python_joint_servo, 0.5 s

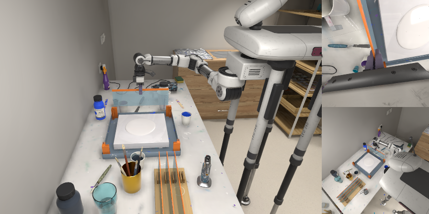R joints 79 95 -83 91 -85 96 -167, 697 -303 195, 0 0 -100, 1 100 0, 3. Torso joints 659. Base. Camera 675 951 797, -8 -87 -50, -100 8 1
arm.servo_j([1.385, 1.661, -1.457, 1.593, -1.481, 1.682, -2.918])
arm.gripper.move(0.003)
torso.move(0.659)
base.move(0.000, 0.000, 0.000)

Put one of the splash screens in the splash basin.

arm.servo_j([1.388, 1.643, -1.475, 1.602, -1.497, 1.665, -2.915])
arm.gripper.move(0.000)
